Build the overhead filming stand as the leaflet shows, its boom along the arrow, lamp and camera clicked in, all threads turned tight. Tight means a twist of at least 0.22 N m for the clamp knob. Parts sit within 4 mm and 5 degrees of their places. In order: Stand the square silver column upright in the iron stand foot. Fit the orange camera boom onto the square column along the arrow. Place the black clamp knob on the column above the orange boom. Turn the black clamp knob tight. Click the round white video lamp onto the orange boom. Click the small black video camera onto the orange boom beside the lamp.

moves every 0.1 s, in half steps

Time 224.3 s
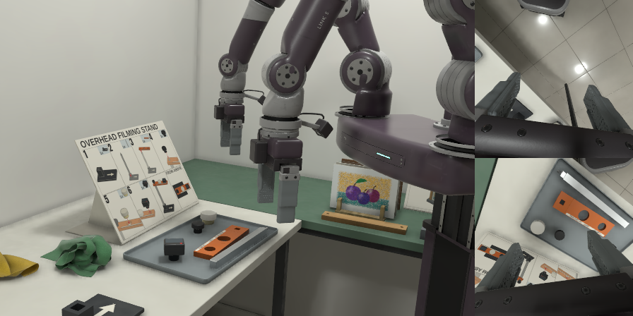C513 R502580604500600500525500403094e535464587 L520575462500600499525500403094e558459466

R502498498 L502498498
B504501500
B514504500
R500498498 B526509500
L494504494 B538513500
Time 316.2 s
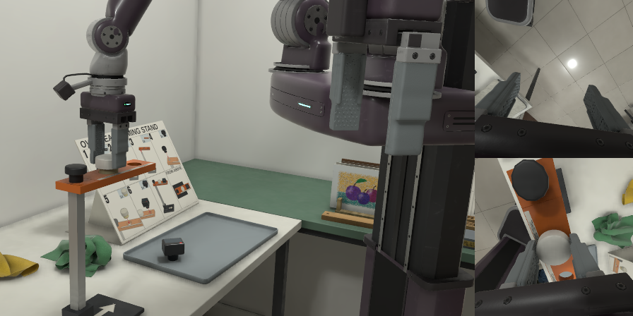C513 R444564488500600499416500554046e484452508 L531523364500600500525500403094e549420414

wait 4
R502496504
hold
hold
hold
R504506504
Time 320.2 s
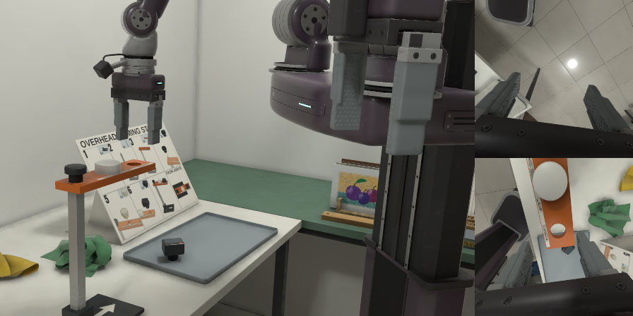C513 R455555505499600498410500543065e492441519 L531523364500600500525500403094e549420414

R561518606502470498500e526492551 Le500500498
R553540600502470498500
R545562593502470500500
R533582583504472500500
R524596573504474500500
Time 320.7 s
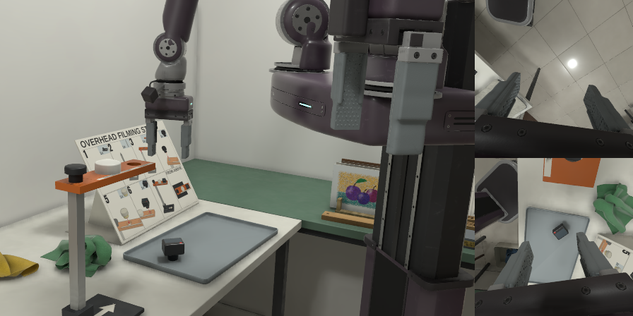C513 R468571532500600499401500515065e491446532 L531523365500600500525500403094e549420413

R516604565502476500500
R508608556502478500500
R504612550502480502500
R503614546502482502500e453606543 Le498500500
R501612540500482502500e457608541 Le500500498
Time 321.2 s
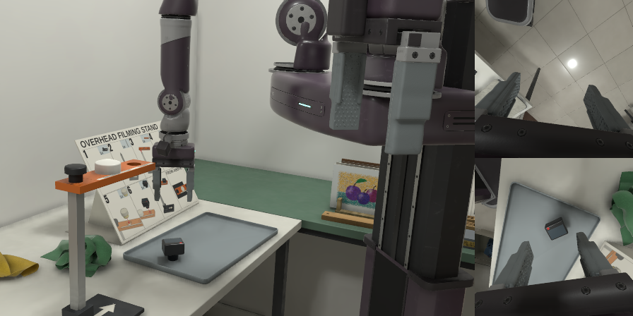C513 R469601546501600500400501496065e478472544 L531523365500600500525500403094e549420413

R499608534500482502500e469606537 Le500498500
R497586528500484502500e483586527 Le500500498
R499558520502488502500e491558518 Le498500500
R500528510
R502508502
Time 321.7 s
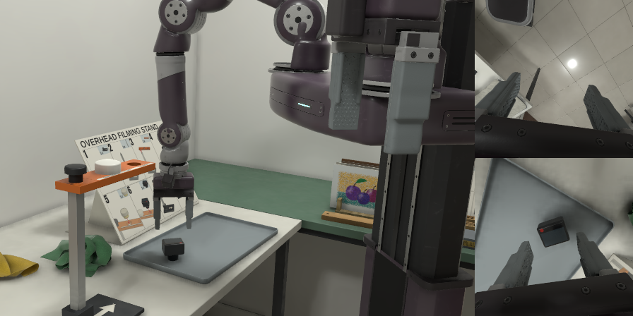C513 R469618551501600500401501485065e472491550 L531523365500600500525500403094e549420413

R502500498500500502500
hold
hold
R502508504500488500500
R502520506500478500500
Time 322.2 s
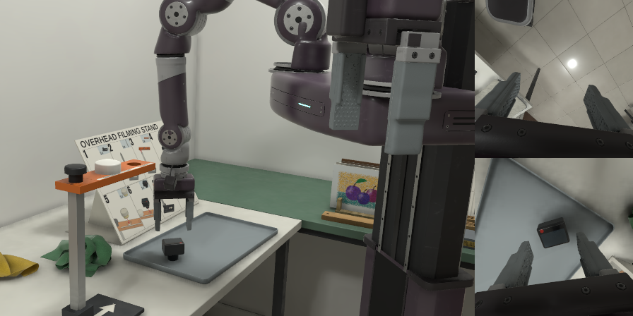C513 R469619551500600500402500479065e472492550 L531523365500600500525500403094e549420413

R502532504500478500500
R502542504500486500500
R504546502500492502500
R504544500500498502500
R502534500
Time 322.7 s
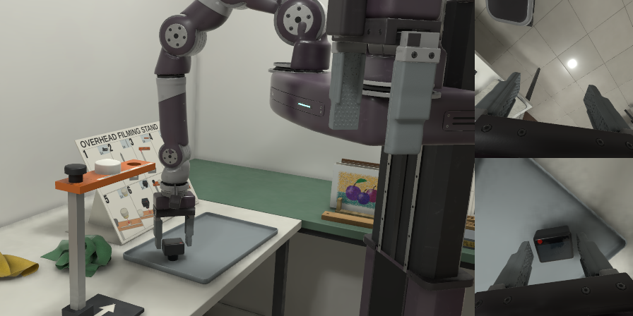C513 R469631552500600500405500470065e473503551 L531523365500600500525500403094e549420413

R500522500
hold
hold
R502498502
hold
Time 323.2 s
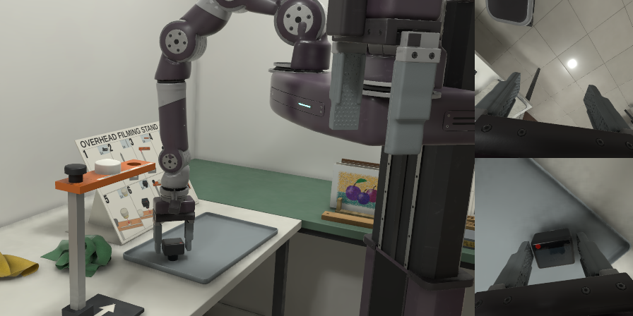C513 R469633552500600500404500470065e473506551 L531523365500600500525500403094e549420413

R502500500500500500460
R502498500500500500460
R502498500500500500460
R502502500500500500490
R502500500500500500490
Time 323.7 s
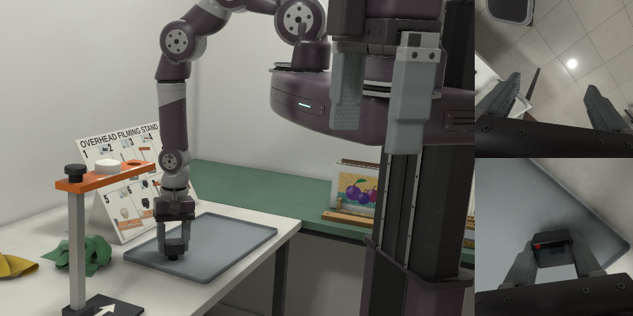C513 R469633552500600500404500471049e473506551 L531523365500600500525500403094e549420413

R502500500500500500490
hold
hold
hold
hold
hold
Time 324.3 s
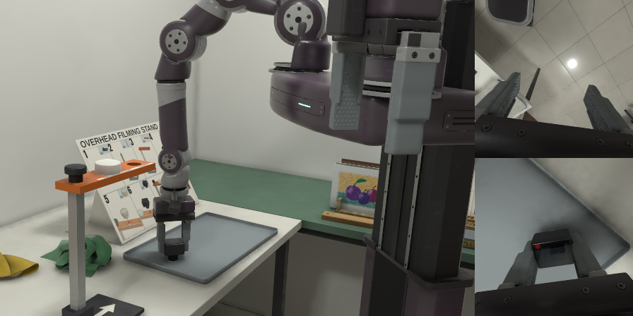C513 R469633552500600500404500471049e473506551 L531523365500600500525500403094e549420413

Re510502498
Re518502497 Le502504502
R500486502
R500460502
R492430496500494500500e506434492 Le500496500
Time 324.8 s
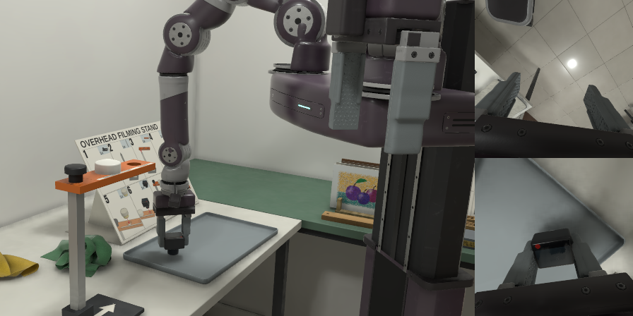C513 R469627552500600500405500470049e475503550 L531523365500600500525500403094e549420414

R482408485500484500500e515414480 Le500496498
R475394477500478500500e513402474 Le500498500
R471386473498474498500
R469384473498472498500
R467382473498472500500
